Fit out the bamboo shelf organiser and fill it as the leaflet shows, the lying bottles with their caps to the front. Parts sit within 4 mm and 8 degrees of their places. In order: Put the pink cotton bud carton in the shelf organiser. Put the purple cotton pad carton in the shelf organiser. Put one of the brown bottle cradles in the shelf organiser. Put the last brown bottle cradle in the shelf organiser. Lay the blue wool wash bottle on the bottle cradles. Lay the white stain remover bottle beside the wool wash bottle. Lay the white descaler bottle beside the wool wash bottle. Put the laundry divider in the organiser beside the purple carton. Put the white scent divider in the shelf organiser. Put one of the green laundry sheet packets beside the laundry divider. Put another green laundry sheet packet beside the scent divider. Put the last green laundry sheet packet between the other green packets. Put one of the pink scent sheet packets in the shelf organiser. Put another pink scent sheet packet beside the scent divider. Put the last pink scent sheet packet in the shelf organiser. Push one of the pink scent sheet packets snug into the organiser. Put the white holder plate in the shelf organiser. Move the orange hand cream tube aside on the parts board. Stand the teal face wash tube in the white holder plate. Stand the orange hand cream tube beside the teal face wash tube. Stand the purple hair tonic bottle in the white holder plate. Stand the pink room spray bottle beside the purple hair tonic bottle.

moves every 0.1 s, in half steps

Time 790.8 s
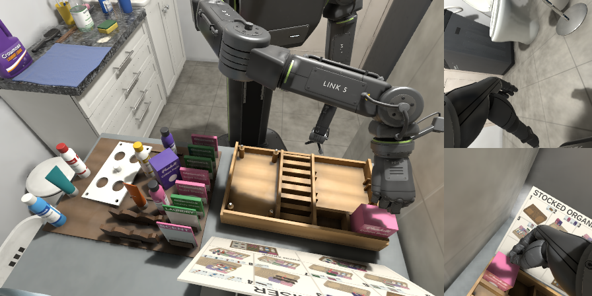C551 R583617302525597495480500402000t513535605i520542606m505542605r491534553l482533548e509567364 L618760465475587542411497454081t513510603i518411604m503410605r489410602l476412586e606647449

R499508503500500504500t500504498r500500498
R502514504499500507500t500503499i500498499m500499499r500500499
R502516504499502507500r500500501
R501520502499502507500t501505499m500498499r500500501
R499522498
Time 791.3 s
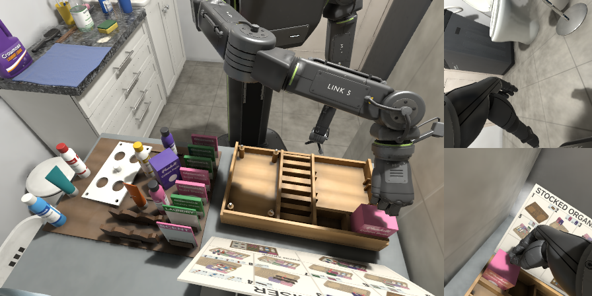C551 R583620302520598494479499402000t512534605i520540605m506541605r492534553l482533547e512568365 L618760465475587542411497454081t513510603i518411604m503410605r489410602l476412586e606647449

R497526497t501505498m500499499
R497528497t500504498i500501500
R498530501t500504499m499499500l501500501
R498528501t501506499i499500500m499498500l501500500
R499522503t501506498r500501499
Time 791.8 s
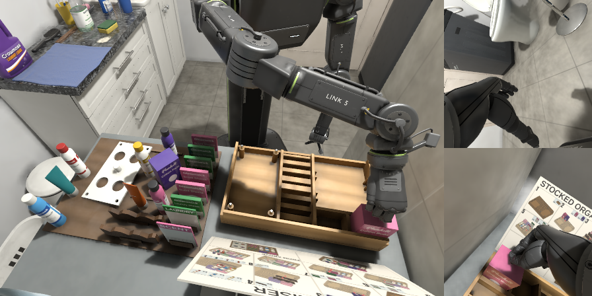C551 R583627302520598494479499402000t512534605i519540605m505541605r492534553l482533548e514572365 L618760465475587542411497454081t513510603i518411604m503410605r489410602l476412586e606647449

Rt501504498i500501500m500499499
Rt501503499
Rt501505499i500499500m500499499r500499500
Rt501506498m500498499r500500499
R496498502t501506498l500501499
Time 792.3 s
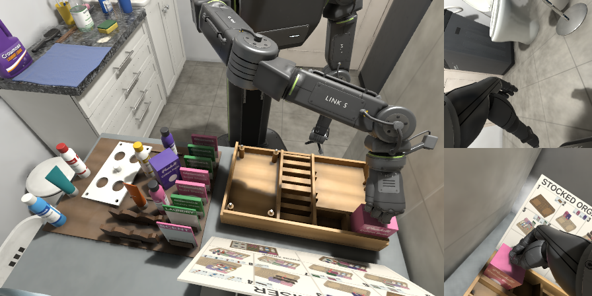C551 R583628302520598494479499402000t513535604i520542605m505541605r492534552l482533547e514573365 L618760466475587542411497454081t513510603i518411604m503410605r489410602l476412586e606647449

Rt501504498
Rt501505499
R498504501
R498516501500498500500e505504502
R498528501t500504498
R496536502t500503499m500499500
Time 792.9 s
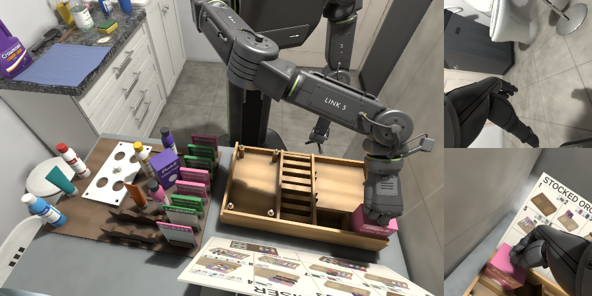C551 R583630301520598494480498402000t513535605i520542605m505540604r492535552l482534547e514573365 L618760466475587542411497454081t513510603i518411604m503410605r489410602l476412586e606647449

R496540502501498502500t500504498r500500501l500500501
R496542502t501508497i499496498m500498500
R498544501t501512495i498494497m500496499r500500498l500500499
hold
Rt500509497i499496498m500498500r500500498
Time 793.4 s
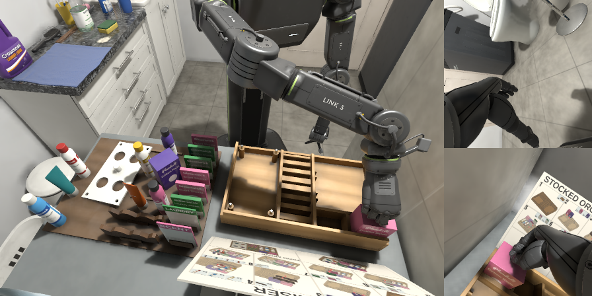C551 R583631302519598494481498402000t514537603i520542605m506539603r492535550l482534546e515575365 L618759466475587542411497454081t513510603i518411604m503410605r489410602l476412586e606646449

Rt499495501i501508502m501510504r500500501l500500501
Rt498475502i502524502m501527504r500498503l501499502
Rt499465501i500532500m501534503r500498503l500499503
Rt499461501m502536503r500499503
Rt499458500i501530500m500532502
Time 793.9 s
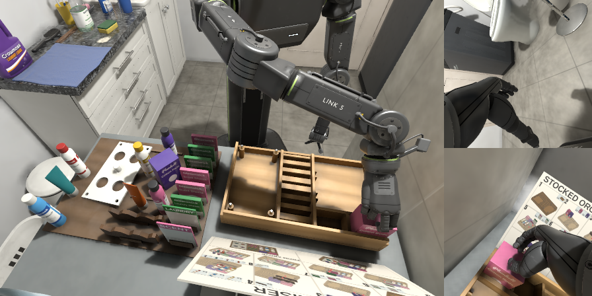C551 R582631302519598493480497402028t516526602i520569606m507564603r492533554l482533549e515575365 L618759466475587542411497454081t513510603i518411604m503410605r489410602l476412586e606647449

Rt498458498i499524497m499529500l500500502
Rt497456497i499506499m498511500r500501501
Rt493455494i499498500m499497501
Rt493455492i500494501m500491501
R511532510t492458492m500493501
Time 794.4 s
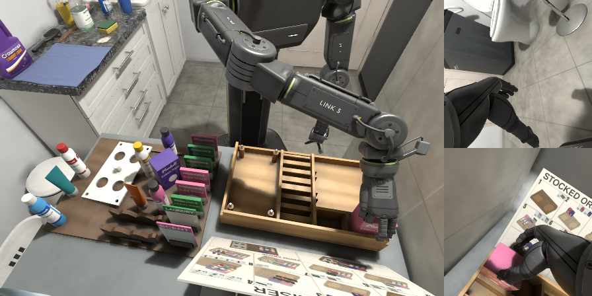C551 R582634302520598497481501402076t516490602i520578605m505578605r492534555l482533550e514575365 L618759466475587542411497454081t513510603i518411604m503410605r489410602l476412586e606647449

R508506507t492474493
R493452503t500506502i500502500m500502500
R471442513496496502500t499518505
R446456520498490501500t499518505
R416476532499482503500t500512503e389460478
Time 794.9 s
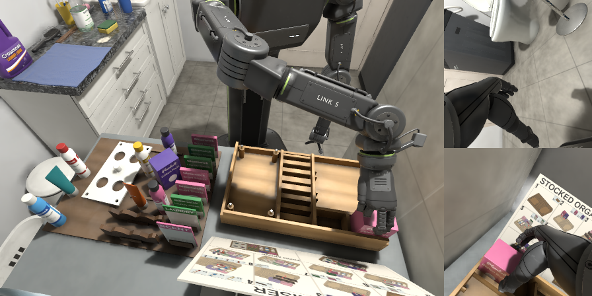C551 R578627303519598495484498401071t512495604i520579605m505579605r492534555l482533550e509571363 L618760466475587542411497454081t513510603i518411604m503410605r489410602l476412586e606647449

R388490540500478504500t500506501e360462482
R370496548501474506500e345466493
R365496552501474506500e347474506
R364498553501474506500e352478518
R365496552501474506500
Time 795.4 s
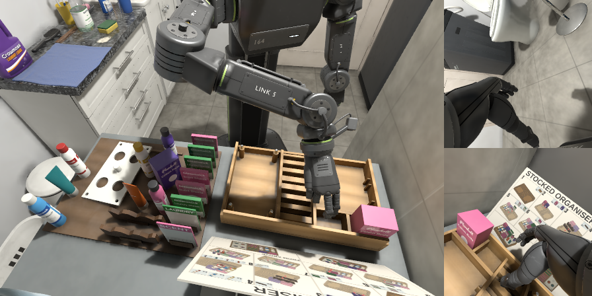C551 R551626312516599496502496400067t512499604i520579605m505579605r492534555l482533550e477564362 L618760466475587542411497454081t513510603i518411604m503410605r489410602l476412586e606647449

R365498552501472508500
R365498552503472507500
R365498550501472508500
R365498550501474506500e372498576
R365498552501474506500 Le497500499
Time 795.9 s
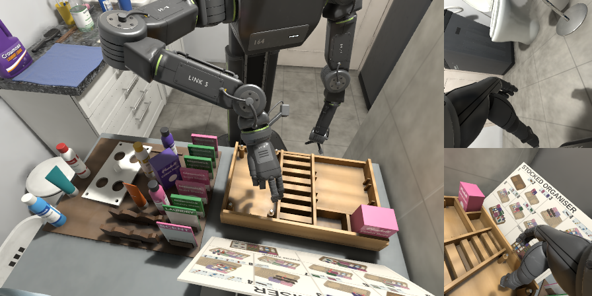C551 R522626322511599498522496403067t512499604i520579605m505579605r492534555l482533550e447563373 L618760465475587542411497454081t513510603i518411604m503410605r489410602l476412586e606647449

R365498552501474506500
R367496551501472506500
R367496551501472508500
R367496551501472508500
R367498551501472506500
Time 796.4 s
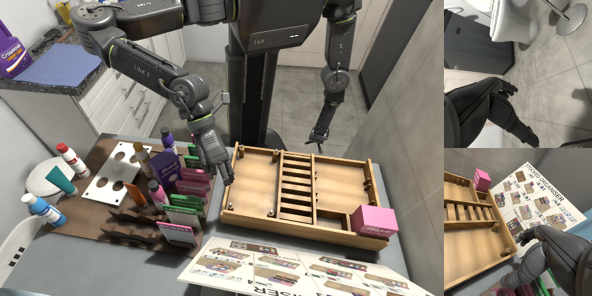C551 R493626333507600500541497409067t512499604i520579605m505579605r492534555l482533550e424567396 L618759465475587542411497454081t513510603i518411604m503410605r489410602l476412586e606647449

R367498551499472507500
R367498551499474507500
R367496551499474507500
R373498549501474506500e479548608
R387500542501476506500e488544589
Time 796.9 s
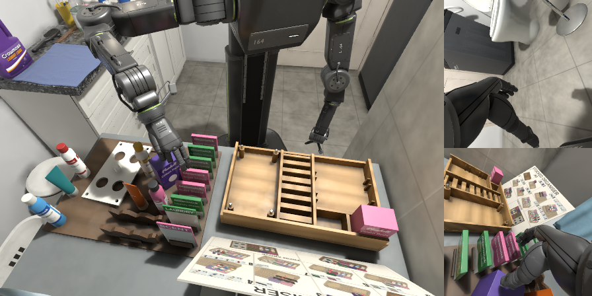C551 R465625343502600500558498418067t512499604i520579605m505579605r492534555l482533550e413577423 L618759465475587542411497454081t513510603i518411604m503410605r489410602l476412586e606647449

R410508534500480504500
R442522522500488504500
R466530513
R488524508501498502500
hold
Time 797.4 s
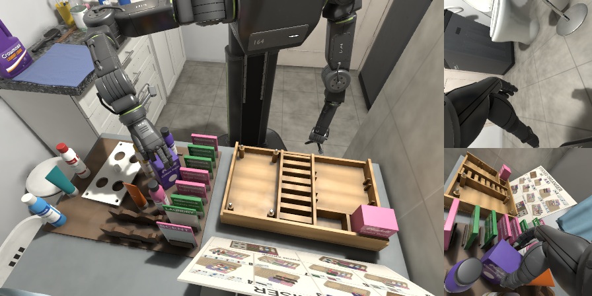C551 R455630346500600500563499423067t512499604i520579605m505579605r492534555l482533550e412582432 L618759465475587542411497454081t513510603i518411604m503410605r489410602l476412586e607647449

hold
R501498502
hold
hold
hold
R505498502
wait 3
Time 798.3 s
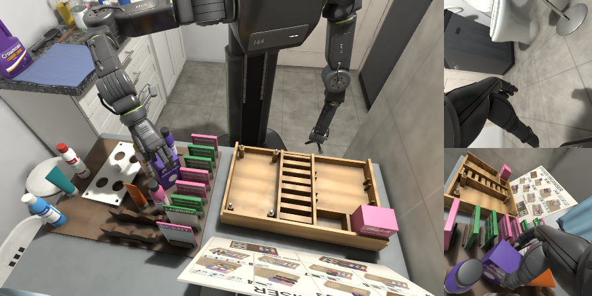C551 R455630346500600500564500423067t512499604i520579605m505579605r492534555l482533550e412582432 L618759465475587542411497454081t513510603i518411604m503410605r489410602l476412586e607647449

R504512505
R505524506
R504534505
R502532504
R501522502
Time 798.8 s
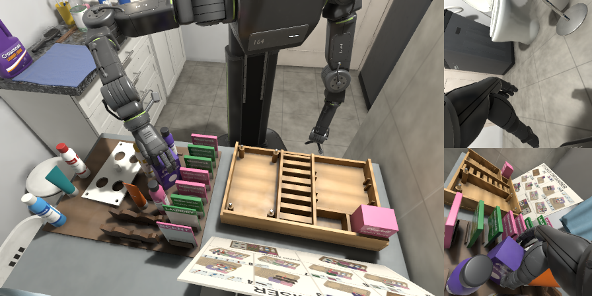C551 R456635347500600500564500423067t512499604i520579605m505579605r492534555l482533550e412581432 L618759465475587542411497454081t513510603i518411604m503410605r489410602l476412586e607647449

hold
hold
Rt500504500i500496500m500497500
R502498504t500506500i500493500m500495500
Rt500506500m500495500
Rt500506500i500494500m500495500
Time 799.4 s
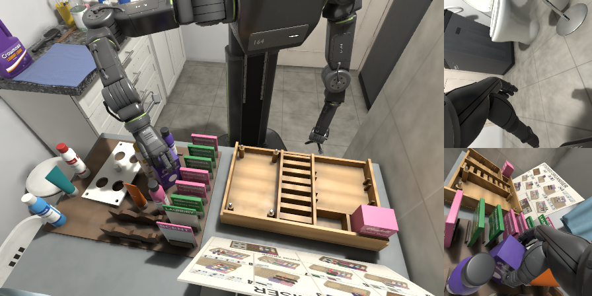C551 R456636347500600500564500423057t512504604i520573605m505575605r492534555l482533550e412581432 L618759465475587542411497454081t513510603i518411604m503410605r489410602l476412586e607647449

Rt500506500i500494500m500495500
Rt500505500i500494500m500495500
Rt500505500i500494500m500495500
Rt500500501i500500501m500495500
Ri500501500m500495500
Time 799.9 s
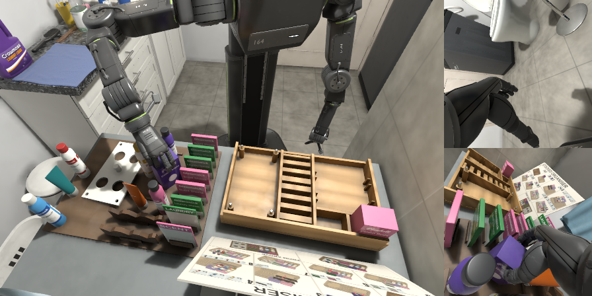C551 R456636347500600500564500423047t512508604i520568605m505569605r492534555l482533550e412581432 L618759465475587542411497454081t513510603i518411604m503410605r489410602l476412586e607647449

Rt500503500i500499500m500500501
Rt501510499i500496499m500499499r500500499l501500499
Rt501514498i500494499m500497499r500500497l501500498
R501496502t501513499i500493500m500494499
R501474502i499492500m500493499l501500498
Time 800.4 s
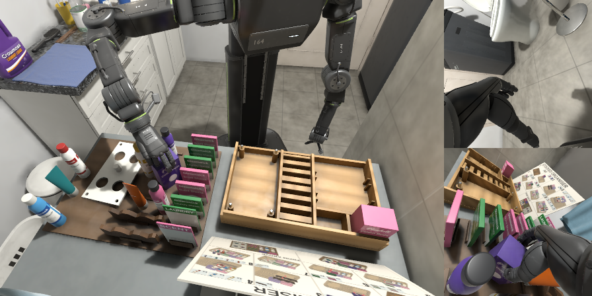C551 R456636347500600500564500423045t513510604i520568605m505569605r492534553l482533549e412581432 L618759465475587542411497454081t513510603i518411604m503410605r489410602l476412586e607647449

R501444502498498501500r500500498l501500498
R503408501496500502500t501512499r500500498e500508511
R503382503495500502500t501513498r500500498l500500498
R503364503493500503500
R505358502491500504500r500500498l500500498
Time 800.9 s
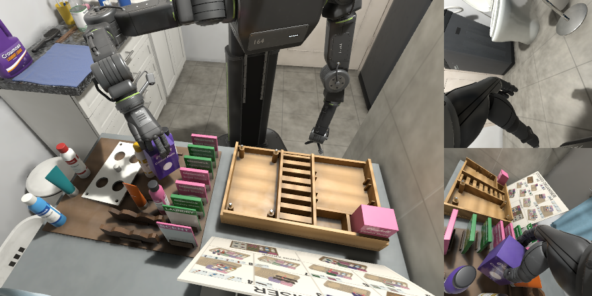C551 R456618347499600497564498423045t513510604i520567606m505568605r492534550l483533546e412582433 L618759465475587542411497454081t513510603i518411604m503410605r489410602l476412586e606647449

R518358496491500504500
R534364487491500504500
R557378472495508502500t500513499i500493499r500501498l500501499
R580400459496518502500
R602428445499526498500
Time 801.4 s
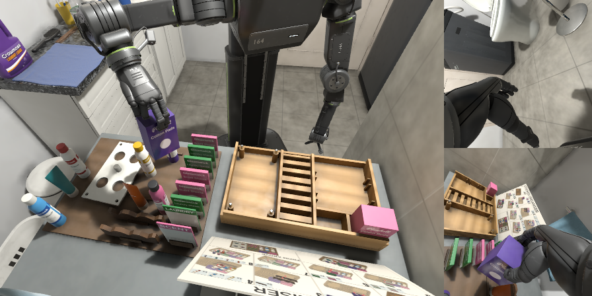C551 R464591343496600492561496421045t512510604i520567605m505568605r492534548l482534544e413575422 L618759466475587542411497454081t513510603i518411604m503410605r489410602l476412586e606647449

R617454438501530497500
R624478435501532497500r499501499l500501499
R627492436501530497500e559430388
R630504439501530497500e570430392
R629510441500530496500
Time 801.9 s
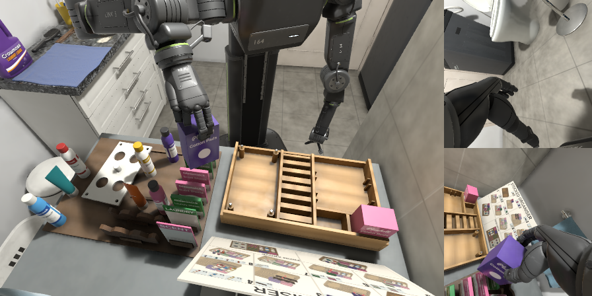C551 R489585329496600495541497409045t512510604i520567605m506568605r491535547l482535543e424560398 L618759465475587542411497454081t513510603i518411604m503410605r489410602l476412586e606647449

R631518445498530496500
R630524448498530496500
R631530450501530497500e612460408
R631536454501532497500e624460415
R630544457501532497500e634460426
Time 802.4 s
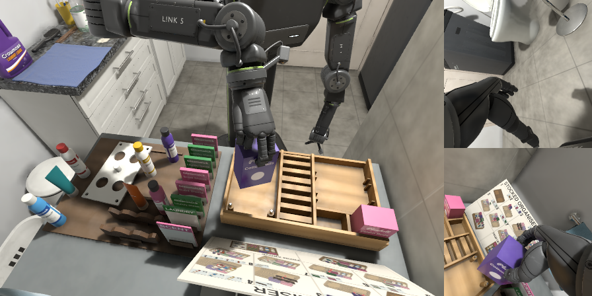C551 R517591318497600497520498402045t512510604i520567605m506568605r491535547l482535543e446550378 L618759465475587542411497454081t513510603i518411604m503410605r489410602l476412586e606647449

R630548461501532497500e643464438
R627554465501530497500t502513499r500501500e646480445
R624558468498530496500e648498453
R624564473498530496500e652512462
R620566474500530496500e655520474
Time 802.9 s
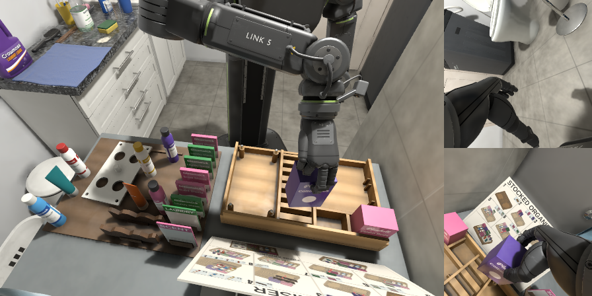C551 R544602310499600499497499400045t513510605i520567605m506568605r491536547l482535543e477546366 L618760465475587542411497454081t513510603i518411604m503410605r489410602l476412586e606647449

R613564478501530497500e648532483 Le498500501
R597562480501526497500e629546490
R567560487499518498500e592548494
R534556493e553540496
R512538497
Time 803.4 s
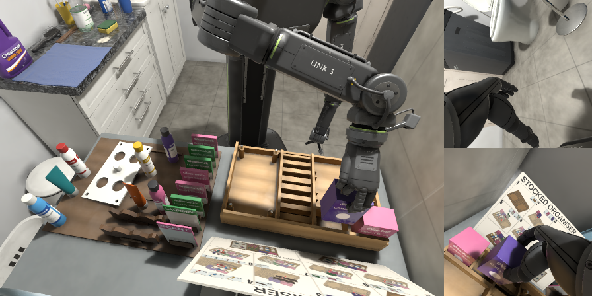C551 R564615307500600501480501402045t513510605i520567605m506568605r491536547l482535543e502554364 L618760465475587542412497454081t513510603i518411604m503410605r489410602l476412586e606647449

hold
R498504501
hold
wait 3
R496498502
R495498502
